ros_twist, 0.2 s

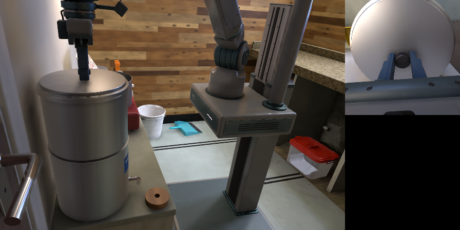R 581 294 1078, 1 1 -100, -6 100 1, 27. Camera 518 877 1252, -24 -87 -44, -97 23 7

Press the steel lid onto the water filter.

twist: {linear: {x: 0.001, y: -0.004, z: -0.024}, angular: {x: 0.00, y: 0.00, z: 0.00}}
gripper: {position: 0.017}
